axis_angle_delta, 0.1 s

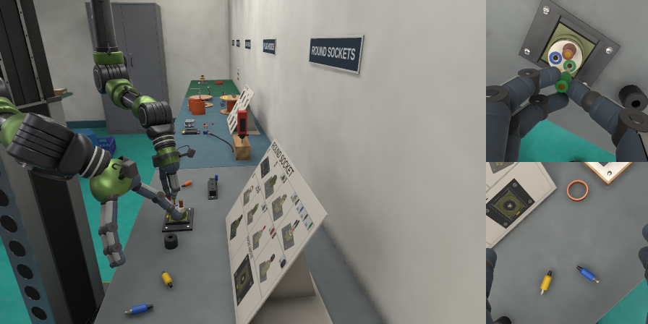R 491 -308 200, 55 -12 -83, -30 -95 -6, 126, tips 0 -75 146, 12 74 147, -12 74 147. L 374 11 107, -3 11 -99, 71 -70 -10, 0, tips 0 8 145, 12 -14 147, -12 -5 145. Base. Camera 777 -728 531, -23 90 -37, 97 24 0

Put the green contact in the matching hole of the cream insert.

right position: 0.0 0.0 0.0; rotation: 0.67 -0.73 0.12 0.1
left position: 0.0 0.0 -0.7; rotation: -0.98 -0.18 0.11 0.3; gripper: 0.0; thumb: 0.0 -0.5 -0.2; index: 0.0 0.7 -0.2; middle: 0.0 0.0 0.0
base: 0.0 0.0 0.0
